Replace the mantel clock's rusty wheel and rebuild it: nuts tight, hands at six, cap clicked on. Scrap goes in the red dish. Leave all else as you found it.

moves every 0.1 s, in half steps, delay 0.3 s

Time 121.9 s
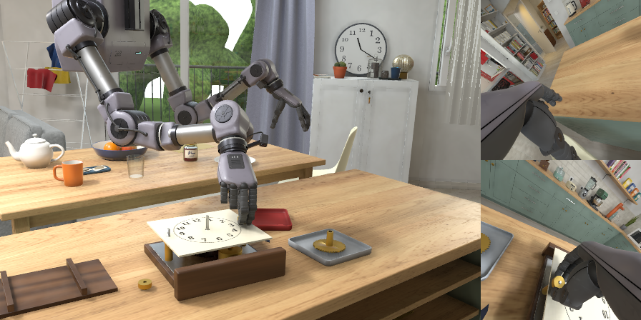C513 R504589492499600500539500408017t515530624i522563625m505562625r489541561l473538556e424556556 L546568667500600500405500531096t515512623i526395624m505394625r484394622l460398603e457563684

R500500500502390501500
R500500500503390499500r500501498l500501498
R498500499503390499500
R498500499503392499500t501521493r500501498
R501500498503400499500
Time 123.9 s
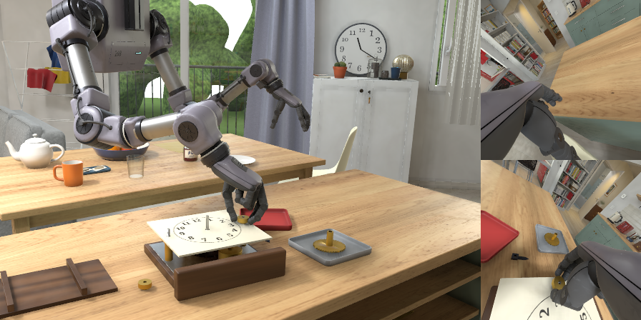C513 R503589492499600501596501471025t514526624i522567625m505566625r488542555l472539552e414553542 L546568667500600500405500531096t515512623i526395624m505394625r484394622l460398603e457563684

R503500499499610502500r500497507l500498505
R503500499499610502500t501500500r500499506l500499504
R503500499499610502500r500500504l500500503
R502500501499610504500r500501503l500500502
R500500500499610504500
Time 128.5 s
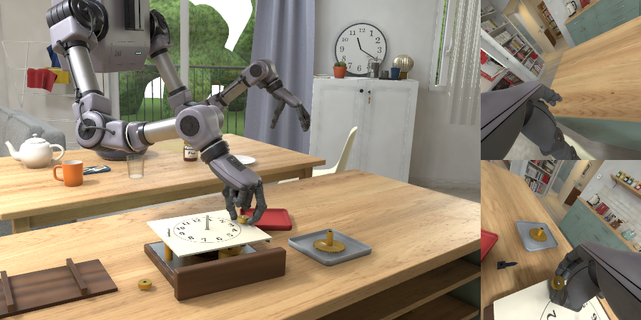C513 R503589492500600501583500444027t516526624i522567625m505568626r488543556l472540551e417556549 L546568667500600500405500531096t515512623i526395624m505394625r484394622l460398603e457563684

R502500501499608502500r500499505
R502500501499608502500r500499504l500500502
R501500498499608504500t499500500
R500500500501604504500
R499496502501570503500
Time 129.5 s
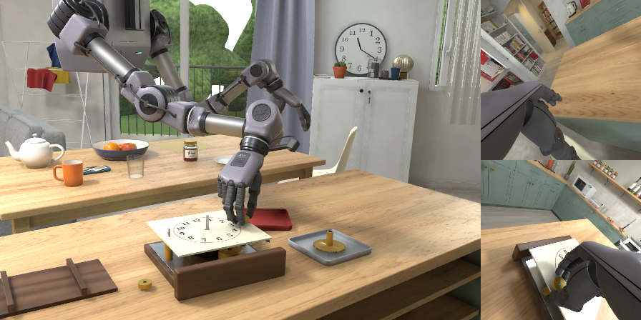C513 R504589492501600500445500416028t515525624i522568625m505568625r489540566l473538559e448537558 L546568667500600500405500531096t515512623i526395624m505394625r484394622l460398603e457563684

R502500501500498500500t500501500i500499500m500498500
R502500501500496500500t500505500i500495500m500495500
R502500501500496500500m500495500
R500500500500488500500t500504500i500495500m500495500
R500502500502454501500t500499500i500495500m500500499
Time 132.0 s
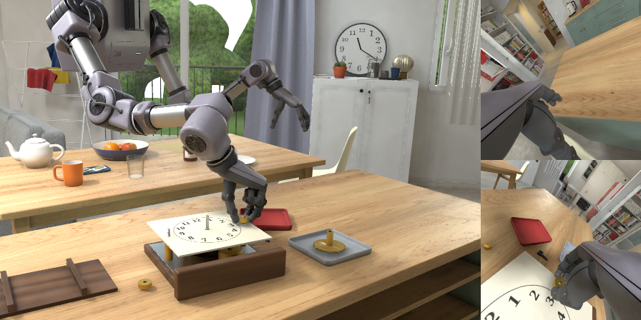C513 R503589493500600500584500554016t515531624i522562625m505563625r488542556l472540551e426538532 L546568667500600500405500531096t515512623i526395624m505394625r484394622l460398603e457563684

R503500499500584500500
R500500500500604500500i500501500m500501500
R500500500501612498500t501500500i500501500m500501500
R503500499501610498500t500498500i500502500m500503500
R503500499500608500500t500497500i500502500
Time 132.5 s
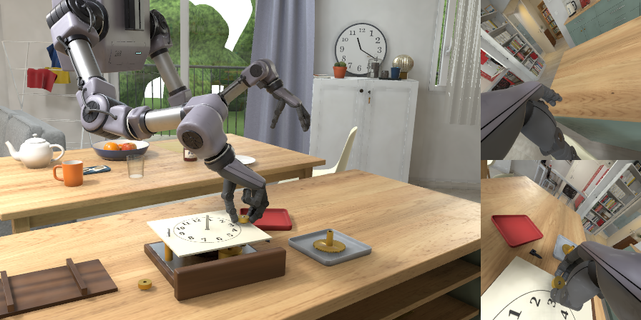C513 R503589492499600500598501517021t515528624i522564625m505564625r488542556l472540551e416548537 L546568667500600500405500531096t515512623i526395624m505394625r484394622l460398603e457563684

R502500501500612500500
R502502501500610500500t500499500i500502500r500499503l500499502
R502502501499612502500r500498506l500499504
R503500499499612502500r500498507l500499505
R503498499497610501500r500499506l500499505
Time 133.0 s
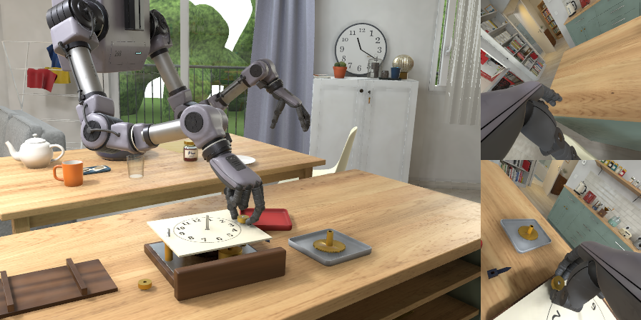C513 R503589492500600501571500429026t515526624i522567625m505568625r488542556l472540551e419557553 L546568667500600500405500531096t515512623i526395624m505394625r484394622l460398603e457563684

R501500498499608504500r500500504l500499504
R500500500501610504500
R500498500499602502500r500500502
R500498500499570502500l500500501
hold
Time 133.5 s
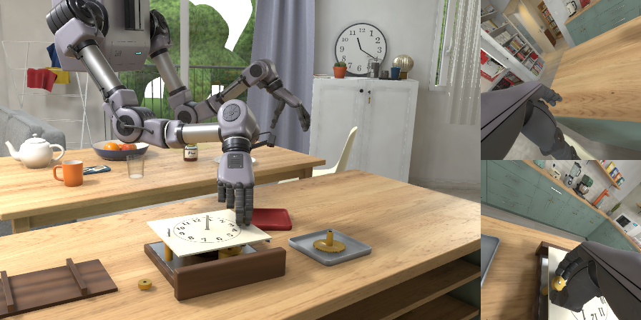C513 R504589492501600501483501401027t515526624i522568625m505568625r489540565l473538558e440546559 L546568667500600500405500531096t515512623i526395624m505394625r484394622l460398603e457563684

hold
hold
R499498502500498500500t500501500i500498500m500498500
R500498500500496500500t500504500i500495500m500495500
R499502502t500504500m500495500
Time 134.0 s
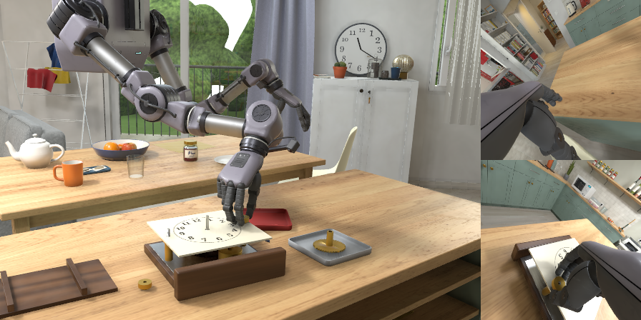C513 R503589492500600500446500416027t515526624i522568625m505568625r489540566l473538560e448537558 L546568667500600500405500531096t515512623i526395624m505394625r484394622l460398603e457563684

R500502500500490500500t500504500i500495500m500495500
R502502501500454500500t500501500i500499500m500499500
R499502502500418500500t501508498i500496499m500495498r500500498l500500499
R497502503500398500500t502517495i499492498m500491496r500500497l500500497
R497500501500392500500t502522492i499489496m500489494r500500497
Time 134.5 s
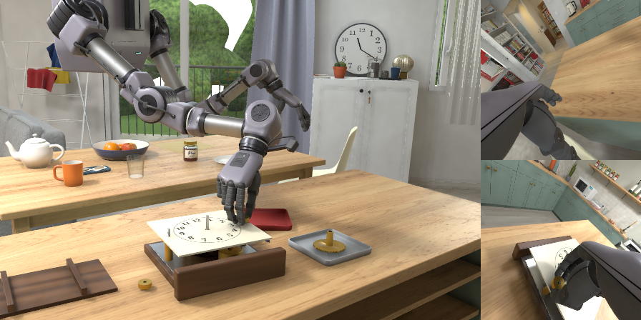C513 R504589492500600500452500412020t515528624i522563626m505563626r489540566l473538560e445541559 L546568667500600500405500531096t515512623i526395624m505394625r484394622l460398603e457563684

R498500499500390500500t500520493m500489495r500500497l500500498
R498500499500390500500t500521493i499488496m500488495r500500497l500500498
R498500499501392498500r500500497l500500498
R498498499501392498500r500500497l500500498
R498498499501392498500
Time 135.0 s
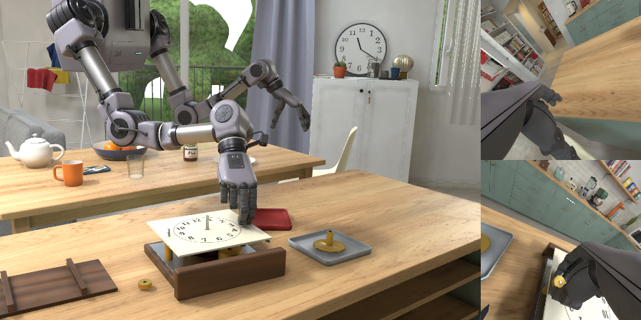C513 R504589492499600500539501408016t516531624i522562625m505563625r489540562l473538557e424556556 L546568667500600500405500531096t515512623i526395624m505394625r484394622l460398603e457563684

R498500499501392498500r500501497l500501498
R498500499503392499500
R499500497502390501500
R499500497502392501500r500501499l500501498
R499498497503398499500
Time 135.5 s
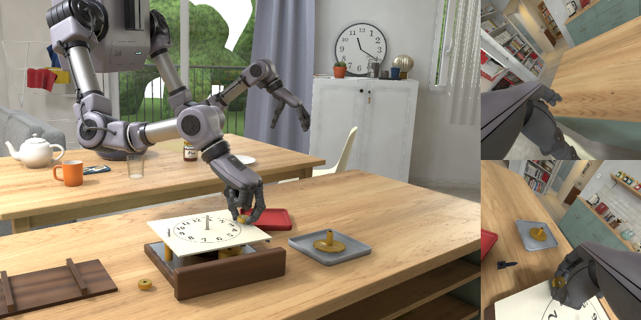C513 R503589493500600499598500479016t515531624i522562625m505563625r488541558l473538554e414552540 L546568667500600500405500531096t515512623i526395624m505394625r484394622l460398603e457563684

R501498498503436499500
R501498498503472499500
hold
hold
hold
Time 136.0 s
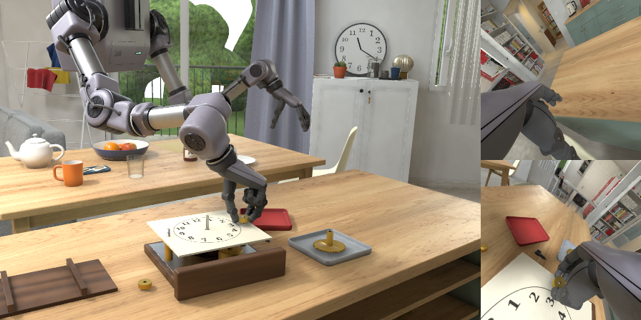C513 R503589493500600500585500552016t515530624i522562625m505562625r488542556l472539551e426538532 L546568667500600500405500531096t515512623i526395624m505394625r484394622l460398603e457563684

hold
R500500500500502500500t500511497i500495499m500494498
R500500500500512500500t500499500i500499500m500499500
R501500498499546502500i500501500m500501500
R501500498499584502500
R499502502500604500500t500500499i500501500m500501500
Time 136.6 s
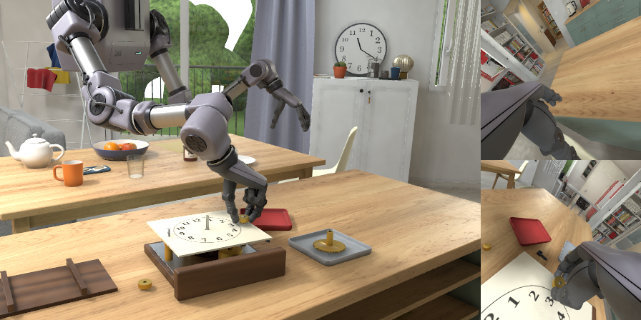C513 R503589493500600500586500550018t515529624i522562625m505563626r488542556l472539551e425539532 L546568667500600500405500531096t515512623i526395624m505394625r484394622l460398603e457563684

R499502502501610498500t500499500
R502500501499608497500t500497500i500502499m500503499
R503500499498608499500i500503499m500503499
R502502501500610500500
R502502501499608502500r500499504l500499503
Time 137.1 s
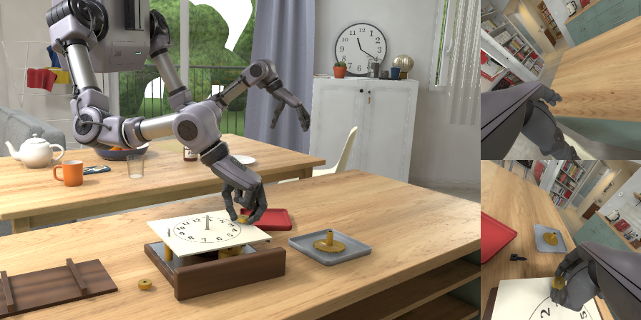C513 R503589492500600500595500469023t515527624i522565625m505565626r488542556l472539551e414554543 L546568667500600500405500531096t515512623i526395624m505394625r484394622l460398603e457563684

R502500501499608502500r500499505l500499504
R502500501499608502500r500499505l500499505
R502502501499608502500r500499505l500499505
R502502501499610504500r500499504
R502500501501610504500r500500503
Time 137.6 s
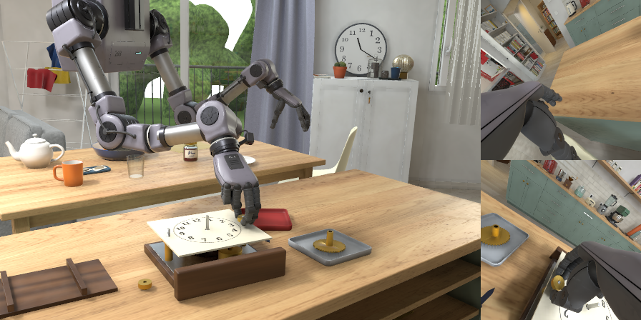C513 R503589492501600501529500404027t515526624i522568625m505568625r489541561l473538555e427555557 L546568667500600500405500531096t515512623i526395624m505394625r484394622l460398603e457563684

R500498500501602503500r500500502l500500501
R498498499499566502500
R497498501
hold
hold
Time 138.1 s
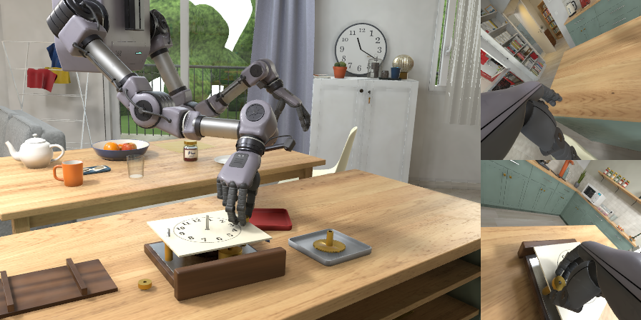C513 R504589492501600500447500415027t515526624i522568625m505568625r489540566l473538559e448538558 L546568667500600500405500531096t515512623i526395624m505394625r484394622l460398603e457563684

Rt500501500m500499500
R502500501500498500500t500504500i500497500m500496500
R500502500500496500500
R499502502500488500500t500504500m500496500
R500500500502456501500t500501500i500497500m500496500
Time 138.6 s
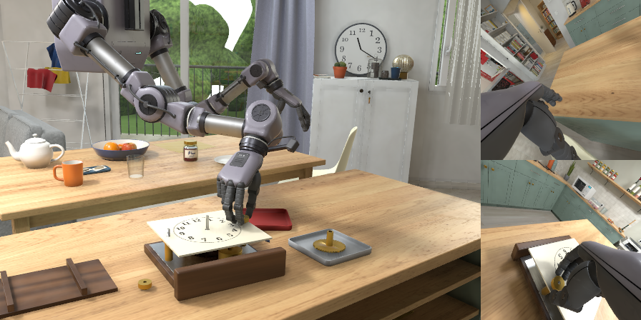C513 R504589492500600500446500416025t515527624i522567625m505567625r489540566l473538559e448537558 L546568667500600500405500531096t515512623i526395624m505394625r484394622l460398603e457563684

R500500500502418501500t500498500m500501500
R497502501500396500500t500503499i500499500m500498499
R497500501498394499500t501513497i500497499m500495498r500500498l500500499
R499500502499394497500t502521494i499492497m500490496r500500497l500500497
R502498501501392498500t502520493i499489496m500490496
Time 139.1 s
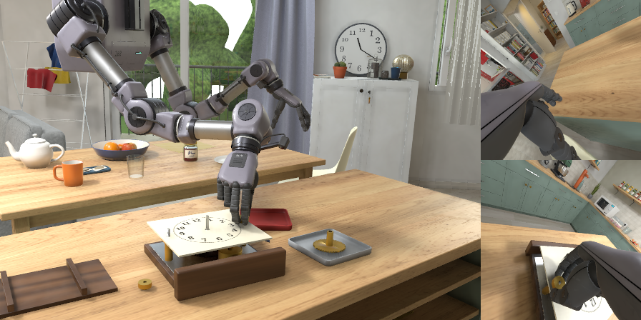C513 R503589492500600501493501400021t515528624i522564625m505564625r489540566l473538559e436550559 L546568667500600500405500531096t515512623i526395624m505394625r484394622l460398603e457563684

R502498501500392500500t502520493i499488496m500490496r500500497l500500498
R502498501500392500500r500500497l500500498
R502498501501394498500l500500498
R501498503503394499500r500500497l500500498
R501498503503394499500
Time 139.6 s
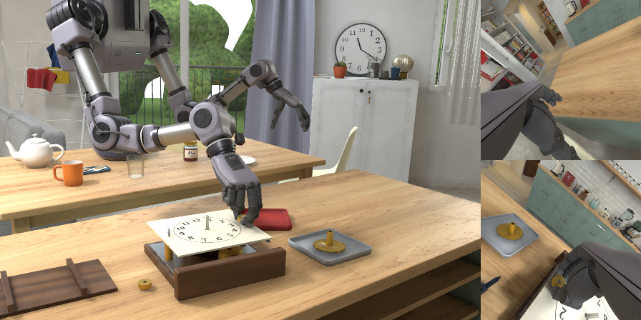C513 R503589492499600500577501437016t515532624i522565625m505562625r489540562l473538556e417556550 L546568667500600500405500531096t515512623i526395624m505394625r484394622l460398603e457563684

R501498503503392499500r500501497l500501498
R501498503503392499500
R501498503503398499500
R501498504501434498500r500501499l500501498
hold
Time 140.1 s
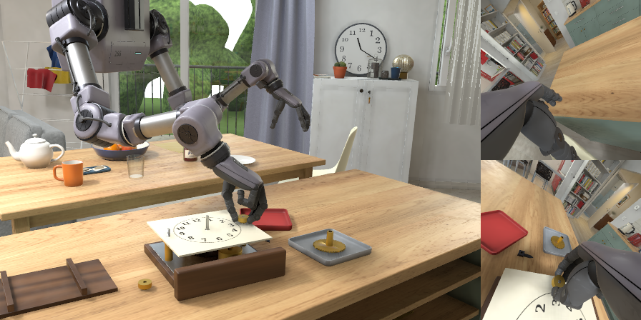C513 R503589492499600500597501525016t515531624i522565625m505562625r488541557l473539553e419545534 L546568667500600500405500531096t515512623i526395624m505394625r484394622l460398603e457563684

R501500504500494500500
Ri499489497r500501499l500501500
hold
R499500502500500500500
hold
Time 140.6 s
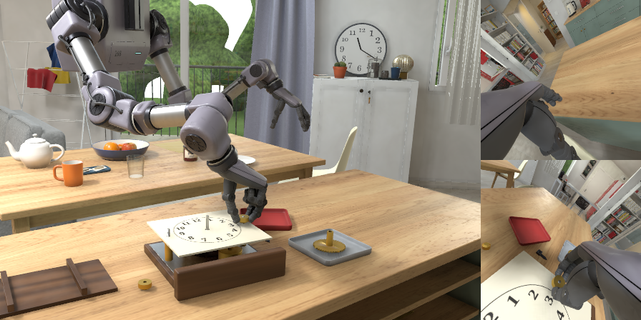C513 R503589492500600500585500552017t514531624i522564625m505562625r488542556l472540551e426538532 L546568666500600500405500531096t515512623i526395624m505394625r484394622l460398603e457563684

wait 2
R499500502500504500500t503517494i499491497m500492496
R499500504500514500500t501507498i500496499m500497499
R499500504499548502500t500499500i500501500m500501500
R499500504499584502500
R499502504500604500500t501500500i500501500
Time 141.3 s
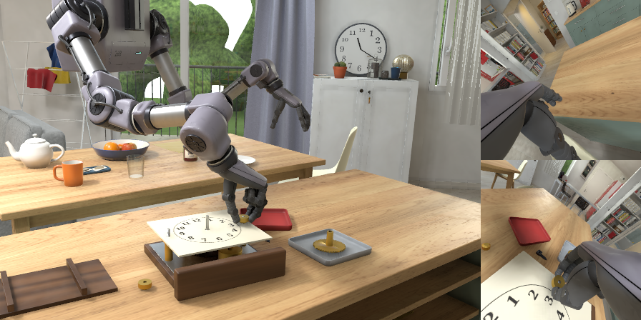C513 R503589492500600500587499550017t514531624i522564625m505562625r488543556l472540551e425539532 L546568667500600500405500531096t515512623i526395624m505394625r484394622l460398603e457563684

R501502503498608499500t501500500i500501500m500500499
R502500501498610499500t500498500i500503500m500501499
R502500501498610499500t500498500
R500500500498608499500m500501500
R502500501498610499500t501499500i500499500m500502500r500499503l500499503
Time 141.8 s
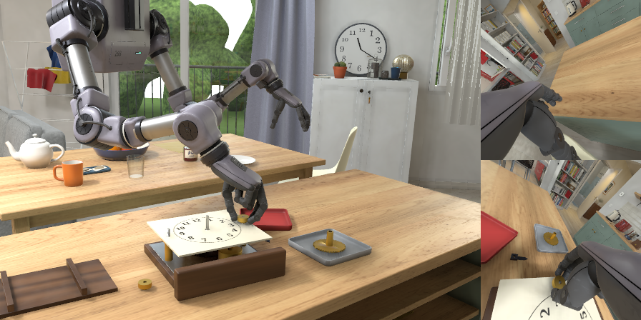C513 R503589492499600501595501468022t514528624i522567625m505565625r488543556l472540551e414554543 L546568667500600500405500531096t515512623i526395624m505394625r484394622l460398603e457563684

R502498501496610499500i500499500m500502501r500499505l500499504
R502498501496610501500t500499500r500498506l500499504
R500498500496612501500t500499500i500501500r500499505l500499504
R501496498497610501500r500499505l500499504
R501498498497610501500l500499503
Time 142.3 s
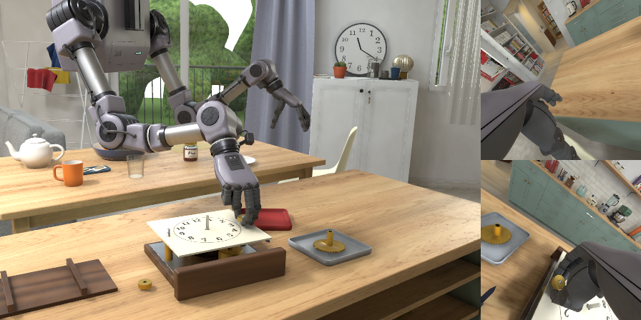C513 R503589492500600502529502404026t515527624i522567625m505568625r488541561l473539555e427555557 L546568667500600500405500531096t515512623i526395624m505394625r484394622l460398603e457563684

R501496498497602501500l500499502
R500496500496568501500r500500501
R500496500496528501500
hold
hold
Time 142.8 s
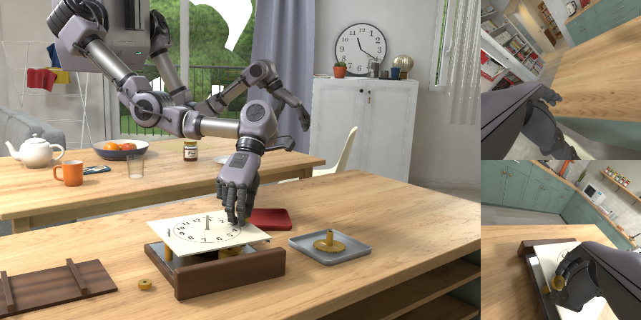C513 R504588492500600501448501415027t515526624i522568625m505568625r489540565l473538559e448538558 L546568667500600500405500531096t515512623i526395624m505394625r484394622l460398603e457563684

R500500500500498500500t500501500i500499500m500498500
R500500500t500504500i500496500m500495500
R500502500500496500500m500495500
R500500500500488500500t500504500i500496500m500495500
R500500500500454500500t500498500i500496500m500495500
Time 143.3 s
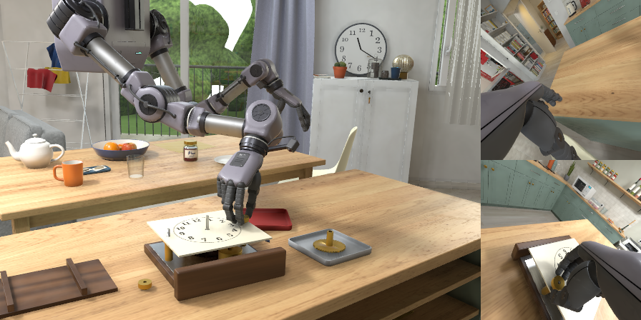C513 R503589492500600500446500416024t515527624i522567625m505566625r489540566l473537559e448538558 L546568667500600500405500531096t515512623i526395624m505394625r484394622l460398603e457563684

R500500500500418500500t501500500i500499500m500499499
R499502502500400500500t501509498i500497499m500496498r500500499l500500499
R501500503500394500500t502518495i499492497m500493496r500500497l500500497
R502500501500394500500t502522492i499488496m500490495
R500498500501392498500t502520493r500500497l500500497
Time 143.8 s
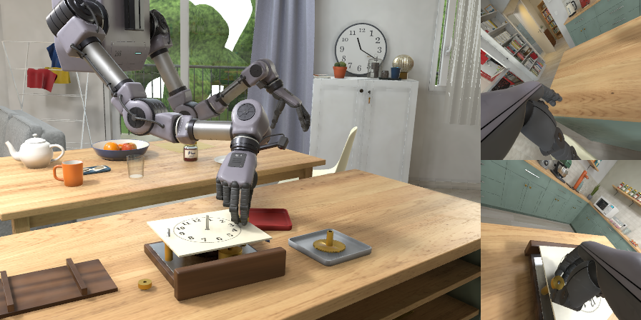C513 R503589492500600500492500400019t515529624i522565626m505562625r489540566l473537559e436550559 L546568667500600500405500531096t515512623i526395624m505394625r484394622l460398603e457563684

R502498501501394498500t502520493i499488496m500489495r500500497l500500498
R501498503501394498500m500489496l500500498
R501498503500392500500r500500497l500500498
R501498503502392501500l500501498
R501498503502394501500r500501497l500501498
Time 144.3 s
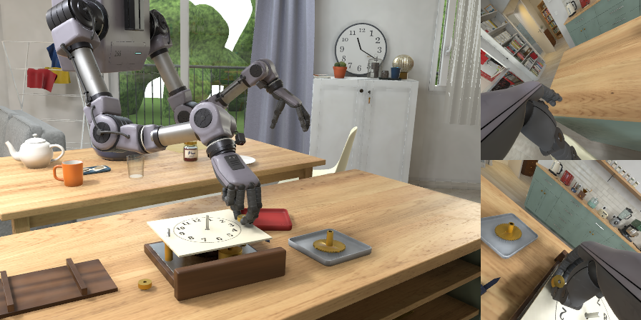C513 R503589492500600500576500435016t515531624i522564625m505561625r489540561l473537555e417557550 L546568667500600500405500531096t515512623i526395624m505394625r484394622l460398603e457563684

R499500502503394499500
R499500504503394499500
R499498504503398499500t503520493r500501498l500501499
R499498504503432499500
R499498504502474501500
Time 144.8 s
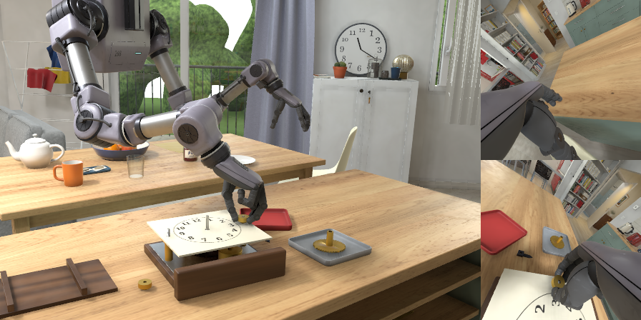C513 R503589492500600499597501523016t514531624i522564625m505561625r488541557l473538552e418546535 L546568667500600500405500531096t515512623i526395624m505394625r484394622l460398603e457563684

hold
R499500504m500489495r500501500l500501499
R499500502500500500500
hold
hold
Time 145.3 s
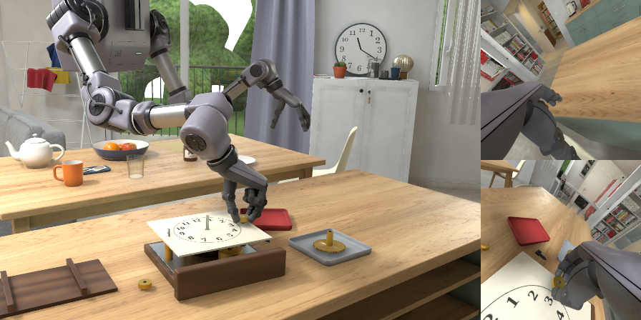C513 R503589492500600500586500551016t514531624i522564625m505561625r488543556l472540551e425538532 L546568667500600500405500531096t515512623i526395624m505394625r484394622l460398603e457563684

hold
R500500500500500500500
hold
hold
R499500502
R500500500
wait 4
R499500504500502500500t502512497i499494499m500494498
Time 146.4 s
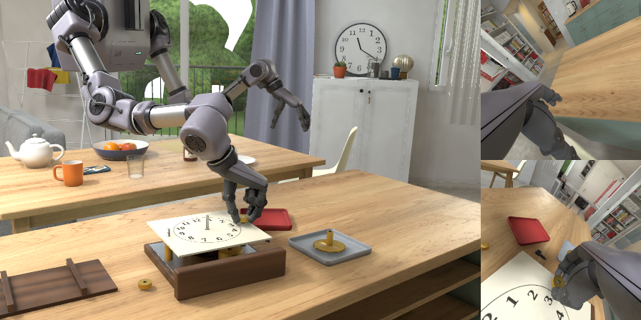C513 R503589492501600500586500551016t515531624i522564625m505560625r488543556l472540551e426538532 L546568667500600500405500531096t515512623i526395624m505394625r484394622l460398603e457563684

R498498506499512502500t500501500i500499500m500499500
R499500504499548502500t500499500i500501500m500501500
R499502504502584501500
R497502503500604500500t501500499i500501499m500501499
R499500502500606500500i500502500
R502500501500610500500t501497500i500504500m500501499
R500500500499610497500i500503500
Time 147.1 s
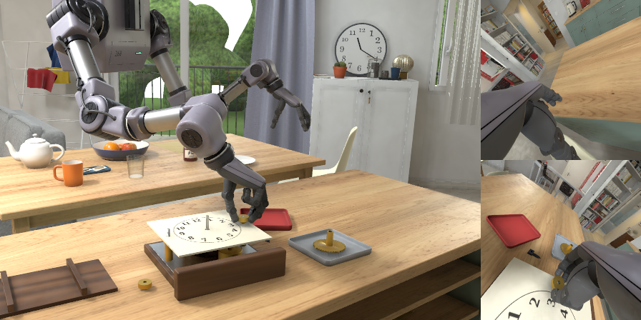C513 R503589492499600500599501514021t514528624i522565625m505563626r488543556l472540551e415549537 L546568667500600500405500531096t515512623i526395624m505394625r484394622l460398603e457563684

R502500501498608499500t500499500i500501500
R502500501498610499500i500499500m500502500r500499502l500499502
R504498501497610501500t499500500m500503500r500498504l500498504
R500500500497608501500t500499500m500502500r500498504
R502500501497608501500r500499505l500499504
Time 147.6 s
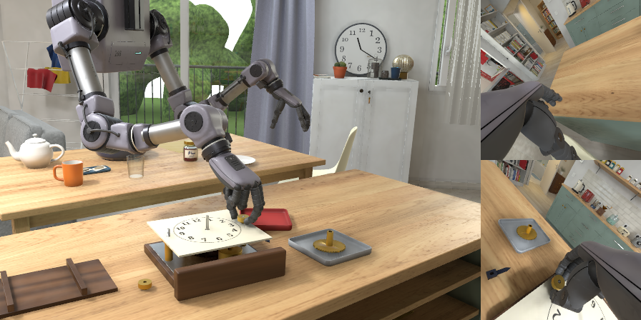C513 R503589492500600501569501428025t515526624i522568625m505566625r488543556l472540551e420557553 L546568667500600500405500531096t515512623i526395624m505394625r484394622l460398603e457563684

R501500498499610502500r500499505l500499504
R503498499499610502500r500499505l500499504
R501496498499602502500i500501500
R500496500497566501500r500500502
Rl500500501
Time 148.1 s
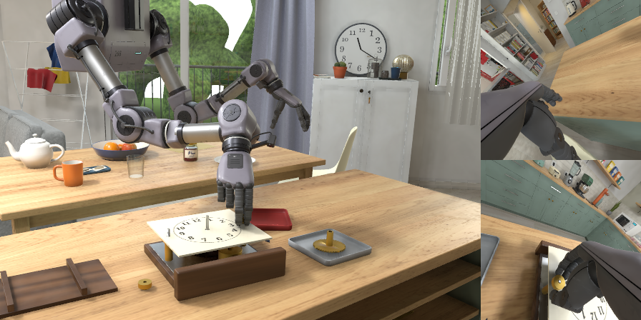C513 R503589492501600501481501402027t515526624i522567625m505568625r489540563l473538557e441546559 L546568667500600500405500531096t515512623i526395624m505394625r484394622l460398603e457563684

R497502503499504502500
hold
Rm500499500
R501500498500498500500t500503500i500497500m500496500
R500500500500496500500
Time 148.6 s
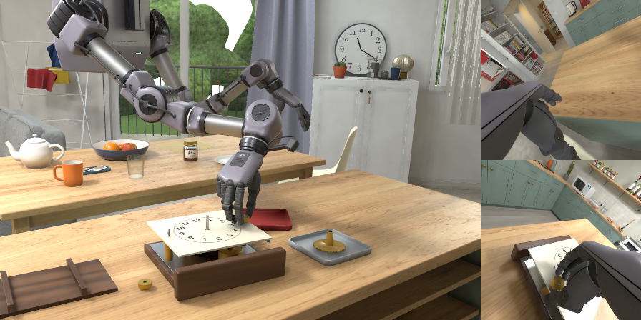C513 R503589492500600500445500416027t515526624i522568625m505568625r489540566l473537559e448537558 L546568667500600500405500531096t515512623i526395624m505394625r484394622l460398603e457563684

R500500500500496500500i500497500m500496500
R500500500500490500500t500498500i500497500m500496500
R501502498500456500500i500497500m500496500
R500502500502418501500i500496500m500501500
R499502504500398500500t500499501i500496501m500501500
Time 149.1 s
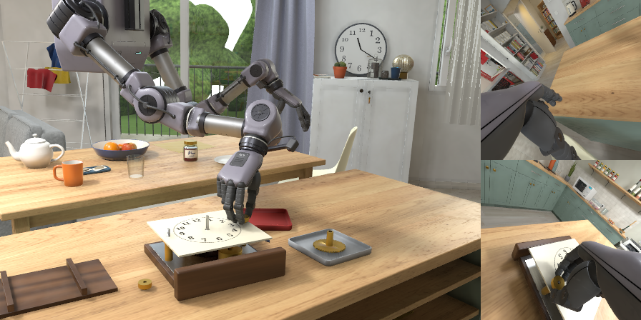C513 R504589492500600500448500415021t515528624i522565625m505563625r489540566l473537560e447539558 L546568667500600500405500531096t515512623i526395624m505394625r484394622l460398603e457563684

R499500502500396500500t500503500i500499500m500497499
R499500502500394500500t501512498i500494498m500492498r500500498l500501498
R499500502501392498500t502520494i499490496m500489496r500500497l500500497
R499500502501394498500t502520494i499489496m500489496
R501498503501396498500t502520494i499486496m500488495r500500497l500500498
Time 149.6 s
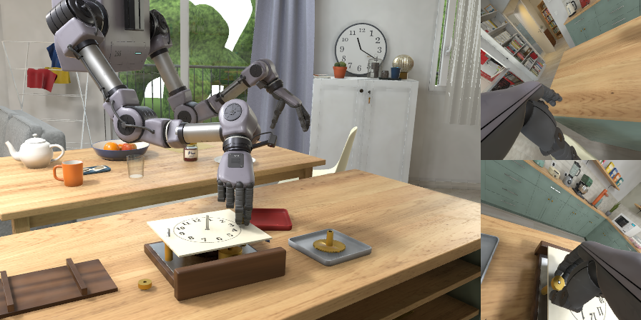C513 R503589492499600500520500402021t515527624i522564626m505562625r489540566l473537559e428555558 L546568667500600500405500531096t515512623i526395624m505394625r484394622l460398603e457563684

R501498503503396499500t501519494r500500497l500500498
R501500503503394499500m500488495l500500498
R501500504502394501500i499486495r500500497l500500498
R499500504502394501500
R497500503504392501500r500501497l500501498
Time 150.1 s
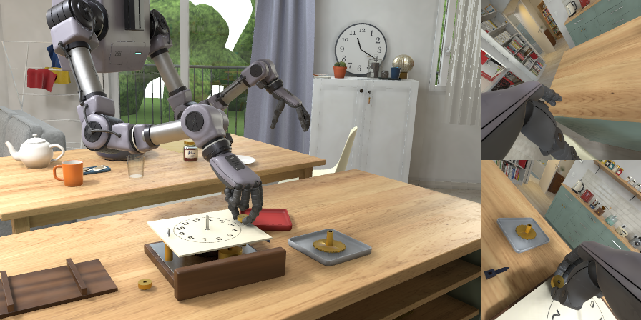C513 R503589492499600499591500458016t515531624i522564626m505560625r489540561l473538555e414554543 L546568666500600500405500531096t515512623i526395624m505394625r484394622l460398603e457563684

R497500503504398499500
R497498503504436499500
R497498503503474499500t504520493i499488496r500501499l500501498
hold
hold
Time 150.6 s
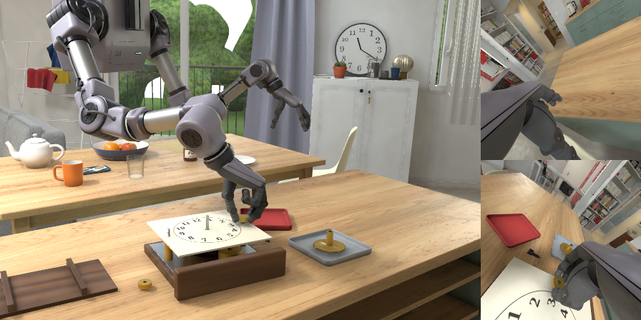C513 R504589492501600499589500545016t514530624i522562625m505560625r488541557l473538553e424540532 L546568667500600500405500531096t515512623i526395624m505394625r484394622l460398603e457563684

R499500502500500500500
hold
hold
hold
R500500500500500500500
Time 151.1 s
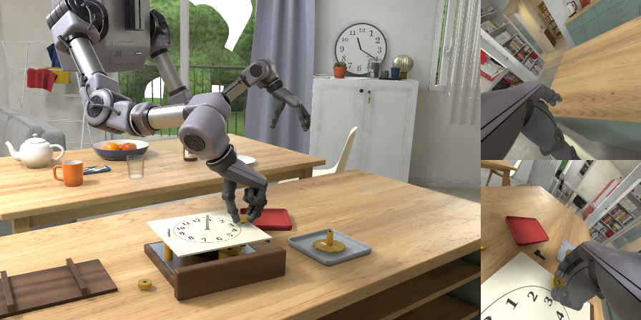C513 R504589492502600499587499550016t515530624i522563625m505560625r488542556l472539551e424540532 L546568667500600500405500531096t515512623i526395624m505394625r484394622l460398603e457563684

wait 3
R499500502t503519494i499489496r500501499l500501500
R497500503501504503500t501509498i500495499m500495498
R497500503502514505500t500500499i500501500m500499500r500499500l500499500
R497500503503548503500t500499500m500501500r500499501l500499500
R497502503503582503500
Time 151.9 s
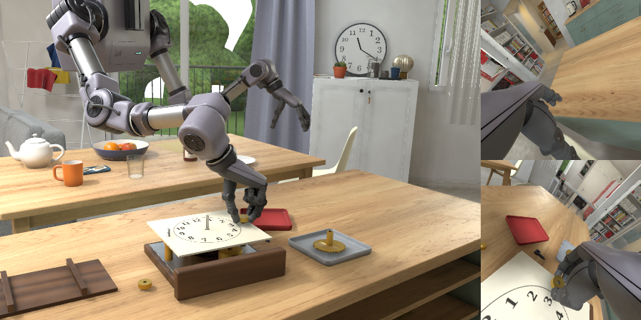C513 R504589492502600498587499550016t515530624i522563625m505559625r488543556l472540551e424540532 L546568667500600500405500531096t515512623i526395624m505394625r484394622l460398603e457563684

R497502503502602501500t501500500i500501500m500500499
R499502502500608500500t501499500i500502500m500500499
R500502500498608499500t500496500i500504500m500501499
R498502499498610499500t500497500m500501499
R500500500498610499500t500499500m500501499
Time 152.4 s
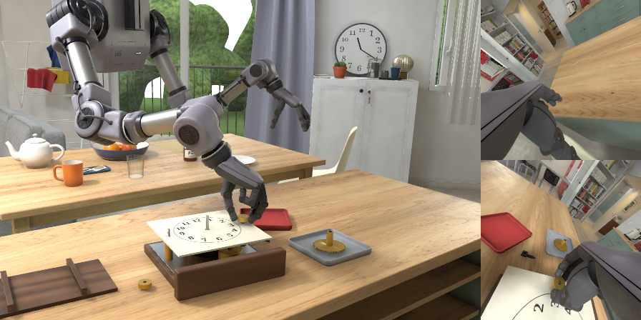C513 R504589493499600500600501495021t515527624i522564626m505564626r488542557l472539551e414552540 L546568667500600500405500531096t515512623i526395624m505394625r484394622l460398603e457563684

R502500501500610500500t500501500
R503500499500608500500
R501500498497608501500
R501498498497606501500m500502500r500499503l500499503
R502498501497608501500m500503500r500499505l500499505
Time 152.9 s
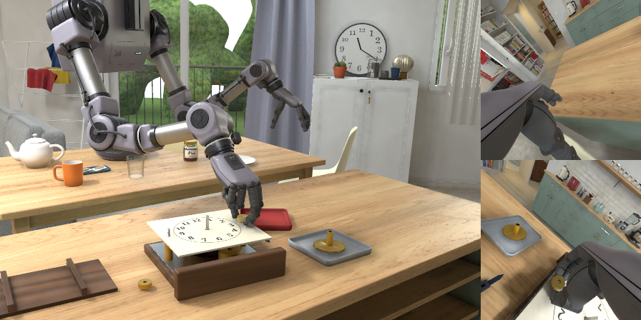C513 R503589492500600501553501415026t515525624i522568626m505565625r488542557l472539551e424556556 L546568667500600500405500531096t515512623i526395624m505394625r484394622l460398603e457563684

R502498501499610502500r500498506l500498505
R500498500499600502500r500499506l500499505
R498498499499564504500
R498498499499526504500
Rr500500501l500500501
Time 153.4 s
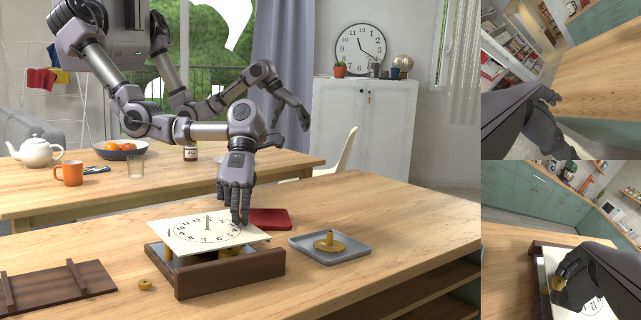C513 R504589492501600501463501407027t515526624i522568626m505568625r489540562l473537556e445541559 L546568667500600500405500531096t515512623i526395624m505394625r484394622l460398603e457563684

R499500502500500500500
hold
hold
R501502498i500498500m500499501
R501502498500498500500t500504501i499494500m500496501
